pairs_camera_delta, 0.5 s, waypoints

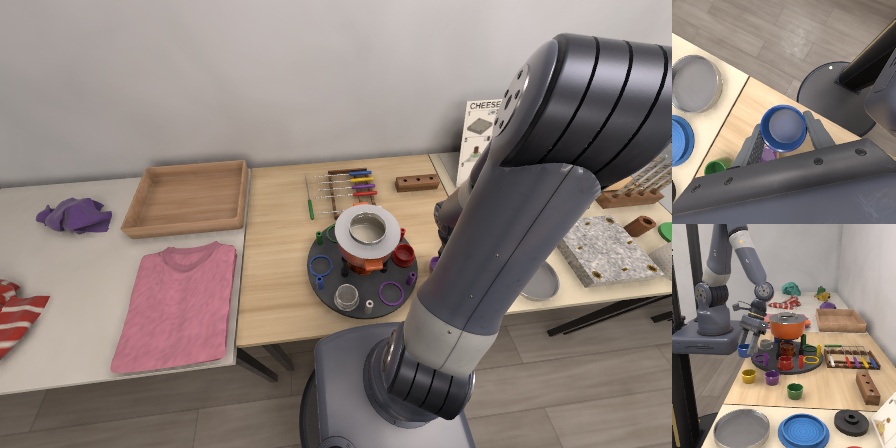R 315 146 669, 34 74 59, -61 65 -46, 55. Base. Head -7 54. Camera 765, 0 -58 -81

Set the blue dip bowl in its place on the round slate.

position x=-181 y=-31 z=-80 rotation rx=+0.0 ry=-0.1 rz=+0.7 grip=-11 | base forward=+0 left=+0 turn_left=+0.0
